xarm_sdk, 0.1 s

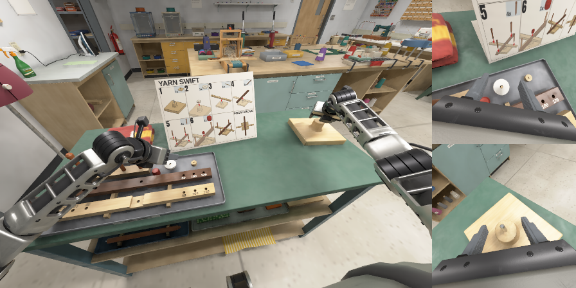R 586 -633 89, 51 -46 -73, -67 -74 0, 72. L 510 79 82, 56 -35 -75, -53 -85 0, 64. Base. Head -13 43. Camera 121 -18 463, 72 -16 -68, -22 -98 0
right.set_servo_cartesian([585.7, -632.7, 89.0, 179.9, -43.4, -42.1])
right.set_gripper_position(556)
left.set_servo_cartesian([509.6, 79.4, 81.6, -179.9, -41.0, -32.3])
left.set_gripper_position(495)
base.move(0.0, 0.0, 0.0)
head.move(-12.6, 42.7)

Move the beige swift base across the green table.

right.set_servo_cartesian([585.6, -632.7, 63.0, 180.0, -43.5, -42.2])
left.set_servo_cartesian([509.6, 79.2, 81.9, -179.9, -41.0, -32.3])
base.move(-0.1, 0.0, 0.0)
head.move(-12.5, 42.6)
